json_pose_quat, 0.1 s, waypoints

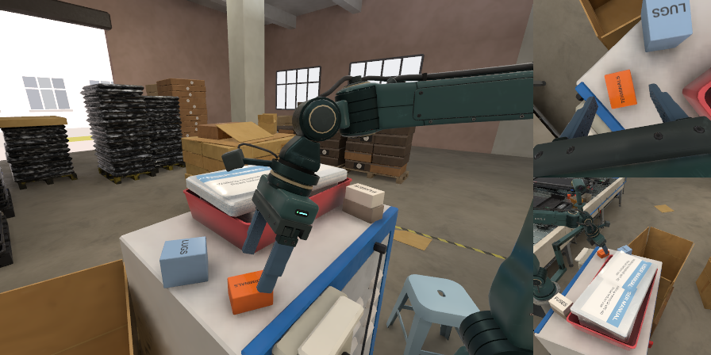R 296 218 1189, 18 33 -93, 87 -49 -1, 79. Camera 83 431 1412, 64 -71 -29, -74 -67 0
{"arm": {"position": [0.296, 0.218, 1.189], "rotation": [0.099, -0.849, -0.493, -0.164], "gripper": 0.079}}

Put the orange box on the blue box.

{"arm": {"position": [0.296, 0.218, 1.187], "rotation": [0.099, -0.849, -0.491, -0.165]}}
